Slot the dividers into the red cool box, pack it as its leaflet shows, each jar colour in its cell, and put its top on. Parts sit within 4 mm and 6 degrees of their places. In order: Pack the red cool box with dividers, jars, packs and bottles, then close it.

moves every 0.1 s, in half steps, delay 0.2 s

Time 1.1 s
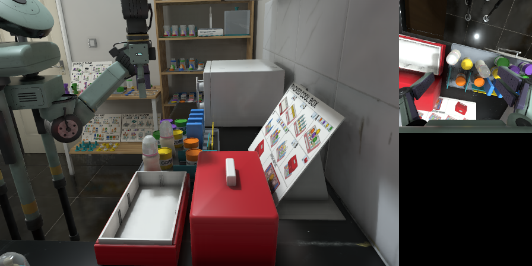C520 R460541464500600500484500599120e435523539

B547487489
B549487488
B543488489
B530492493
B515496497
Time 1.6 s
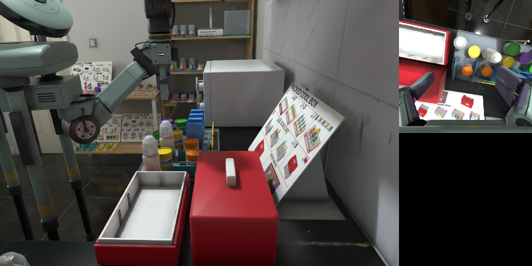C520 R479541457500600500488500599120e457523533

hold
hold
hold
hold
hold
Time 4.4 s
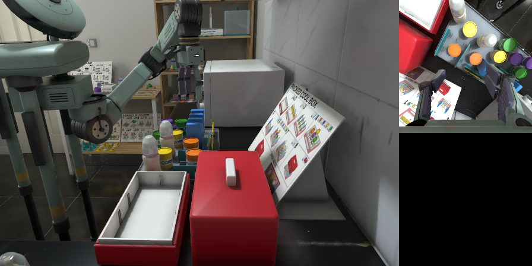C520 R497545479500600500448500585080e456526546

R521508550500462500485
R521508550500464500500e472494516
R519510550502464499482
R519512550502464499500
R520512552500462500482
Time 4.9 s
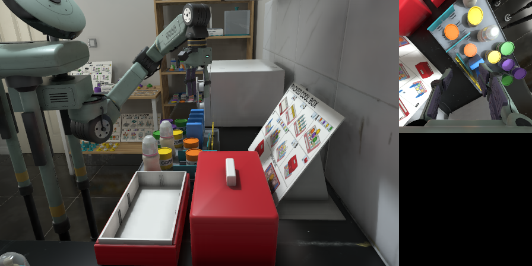C520 R503547493500600499421500562054e449526552

R521516554500462500500
R523520555500462500480
R524526557500464500500
R524532559502466499485
R524544564502468499500
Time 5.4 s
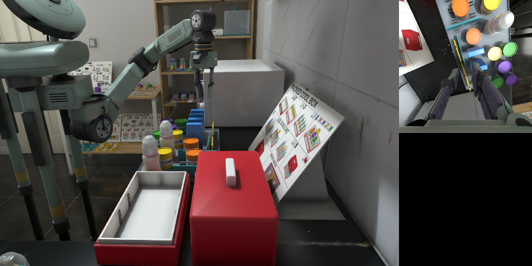C520 R508552507500600500405500531024e443527556

R523556560500474500500
R519572550500482500500
R516580535499490498500
R509586520e489534525
R503582508502498499500
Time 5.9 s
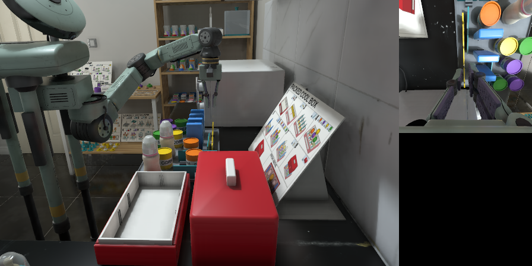C520 R514567522499600500400499507013e440533563

R500564500
R500546500
R500522500
hold
hold
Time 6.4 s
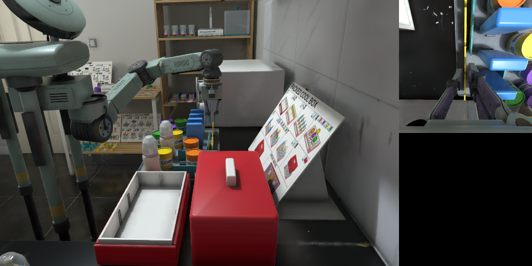C520 R515585524500600500400500506012e438541567

hold
R500516500
R500534500
R500546500
R500546500
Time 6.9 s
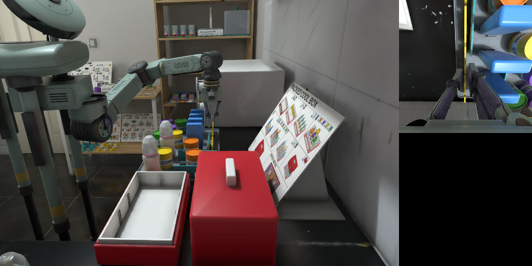C520 R515587524500600500400500506013e438542568

R500536500
R498528501
R500514500
hold
hold
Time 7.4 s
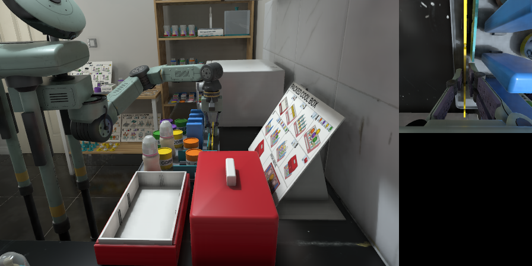C520 R515597524500600500400500506012e438547570

R500500500500502500487
hold
hold
hold
hold
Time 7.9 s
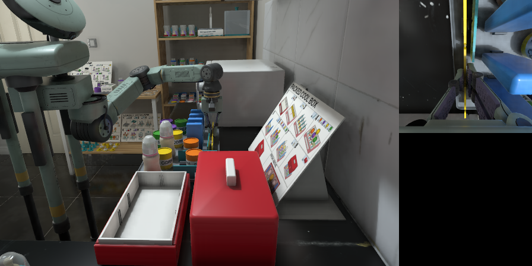C520 R515597524500600500400500507007e438547570

hold
hold
hold
hold
hold
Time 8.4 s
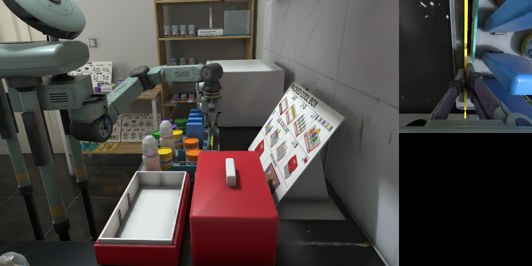C520 R515597524500600500400500507003e438547570

R500478500
R499454498
R498428494
R494412487
R487410468
R481414445
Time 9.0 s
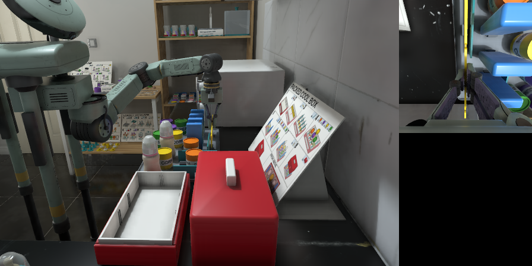C520 R515586523500600500400500507003e438543568

R475432426
R468450414498500501500e521476474
R466466406e531494479
R462474397e533488474
R462484395498500501500e540492469
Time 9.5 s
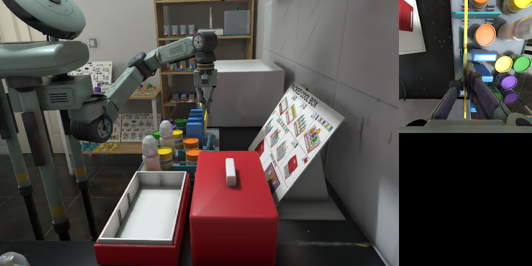C520 R508567505500600500400500507003e441532561

R462490395e548500467
R462492395496500501500e548496462
R462492395e557502455
R460492395496500501500e558502448
R461494393e562506441
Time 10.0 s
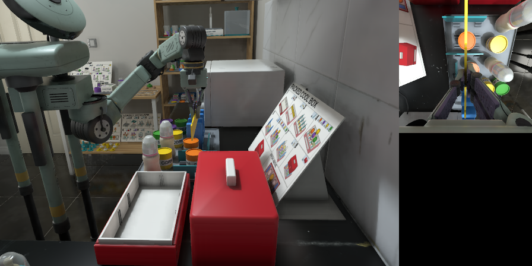C520 R498563477500600499400500507003e452530552

R461492393e555494433
R461492393e553496427
R462492395496500499500e551498421
R462494395e551504415
R462496395e547504408
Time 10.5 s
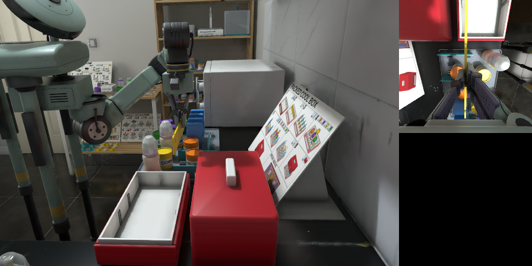C520 R487561448500600498400500507003e468529535

R461498393498500501500e544508400
R462506395e536512401
R463516397496500501500e523504406
R467530410e516506423
R472542425497500499500e525530430
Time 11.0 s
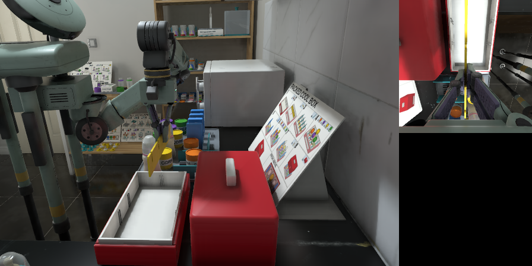C520 R477561419499600497400500507003e480531508

R481560445e527544450
R490568465
R495558487
R499542498
R501524502
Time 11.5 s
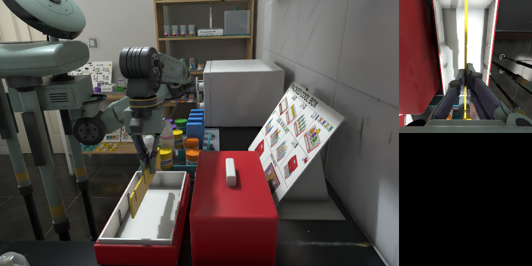C520 R471575403500600496400500506003e485537492

hold
hold
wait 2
R502500499
R504502499501498502500
R503506497
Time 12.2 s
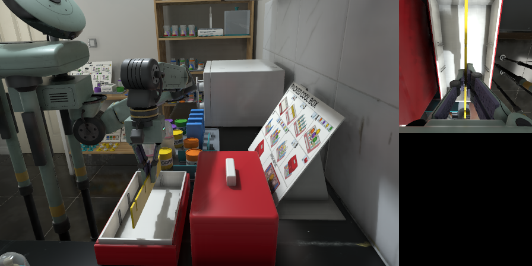C520 R471579403500600495400500506003e487540493

R501510497
R500512500
R499510503
R501510502
R501510502
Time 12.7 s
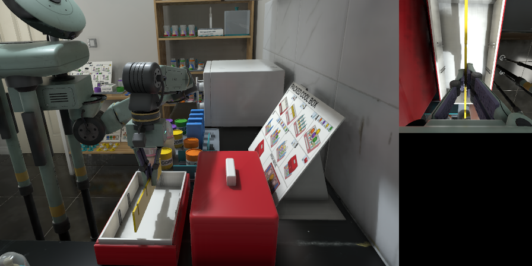C520 R471582403499600496400499506003e487540492

R501510502
R500500500
hold
R499496503
hold
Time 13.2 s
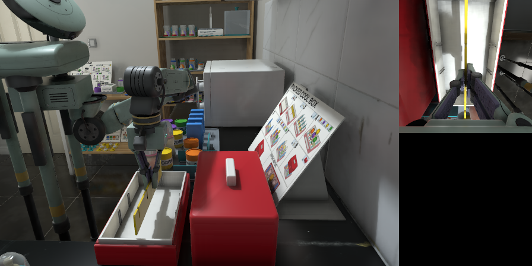C520 R471583403499600495400499506003e487541493

hold
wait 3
R501500502501500502500
hold
R499504503
R499506503
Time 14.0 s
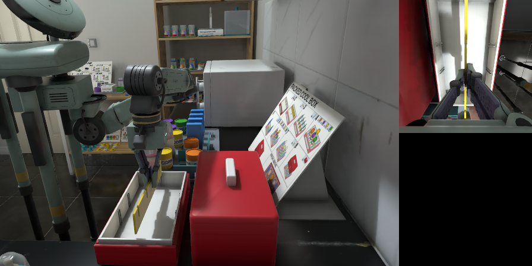C520 R471583403498600495400498506003e487541493

R501506502
R501508502
R498510501501500497500
R498512501
R498512501
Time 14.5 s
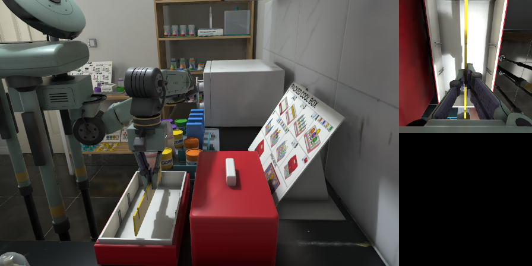C520 R471584403498600495400498506003e488542493

R501512502
R501512502
R501510502
R500498500
hold
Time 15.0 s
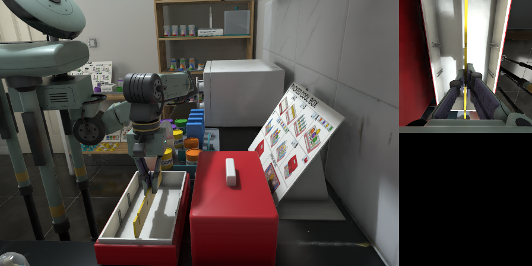C520 R471587403499600496400500506003e488543493

hold
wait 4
R501500502
R501500502501500502500
R500502500
R500506500
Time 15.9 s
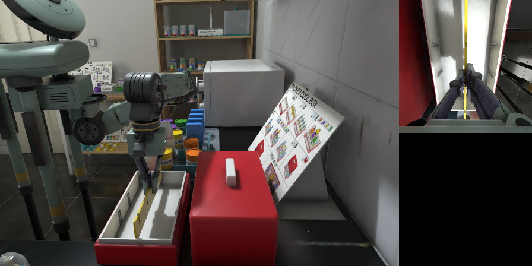C520 R471587403499600496400499506003e488543493

hold
R500502500
hold
hold
R500510500502500499500
R500522500504500499500
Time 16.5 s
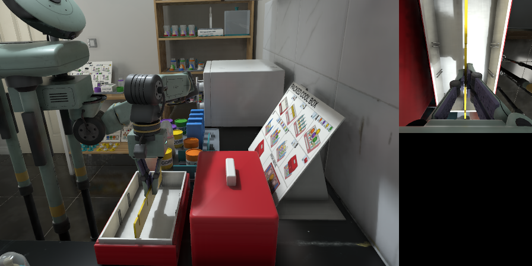C520 R471588403498600496400499506003e488543493

R501526502506500500500
R501522502
R500518500504500499500
R500514500
R500510500
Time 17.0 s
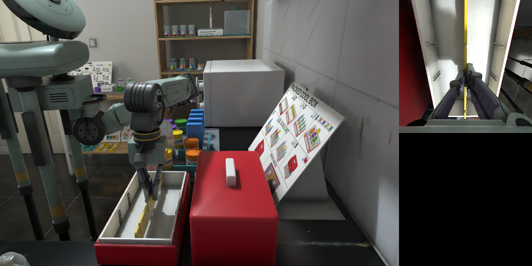C520 R471592403499600499400499506003e489544491

R500506500
hold
hold
R500502500503500501510
R500502500503500501508
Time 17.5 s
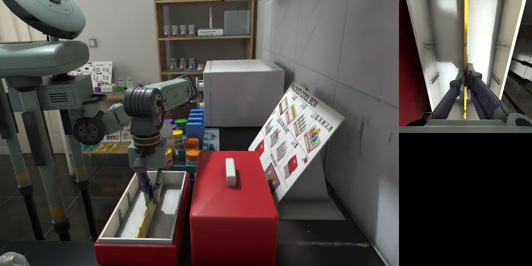C520 R471595403499600500400499506003e489545491

hold
R498500501
R500490500
R500472500
R501452504500498500500
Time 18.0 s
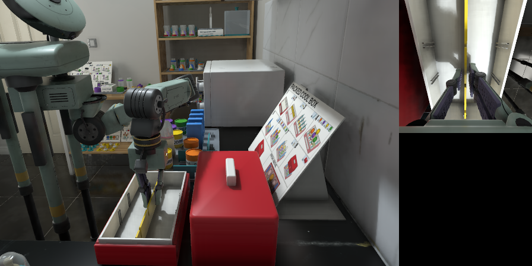C520 R471595403499600501400499506014e489545491

R504438511500496500500
R510436524500486500500
R518446540500470500500
R522464552500456500500
R522476552502450499500
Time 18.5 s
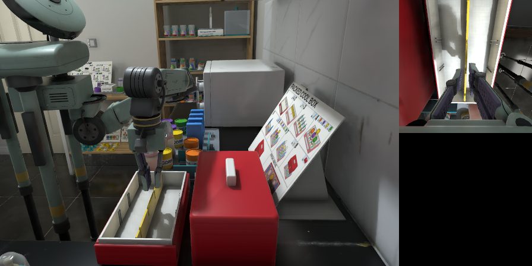C520 R472582405499600500400499501014e486539493

R521484548502446499500e491492548
R519492544502444499500e499512540
R519496544500444500500e495506542
R519496542500446500500e485490543
R516494541502446499503e481484543
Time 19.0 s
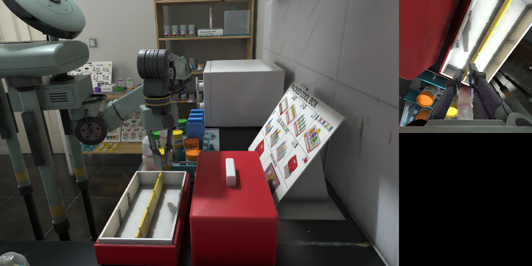C520 R478576419499600500411499455014e484536506

R516498541502444499500e490502537
R519500542502444499500e496514537
R519502544500446500500
R518504547500446500500
R519508550502446499500
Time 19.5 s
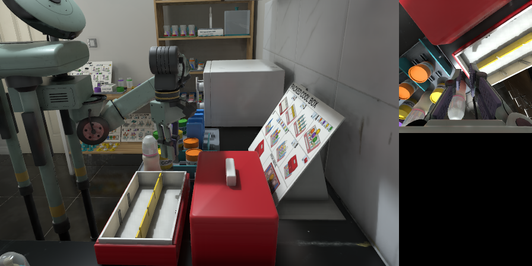C520 R483575430500600500445500417017e480536518

R522518552502450499500
R522532552500460500500
R515540539500476500500
R508538518500490500500
R504528505
